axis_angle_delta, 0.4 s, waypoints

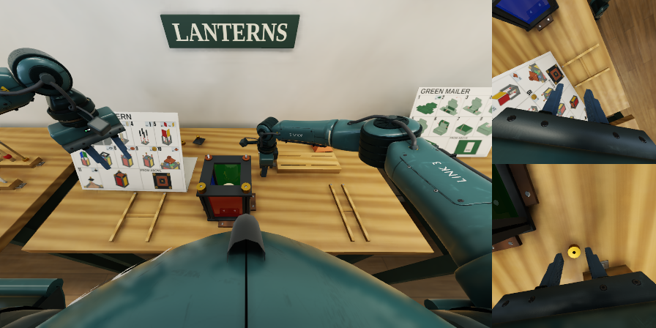R 545 -73 34, 0 0 -100, 100 0 0, 42. L 400 339 254, -1 0 -100, -72 70 0, 40. Base. Head 0 49. Camera 107 0 566, 66 0 -75, 0 -100 0

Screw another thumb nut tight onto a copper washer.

right position: 0.1 0.1 -2.0
left position: 0.0 0.0 0.0; rotation: -0.02 -0.02 -1.00 0.1
base: 0.0 0.0 0.0
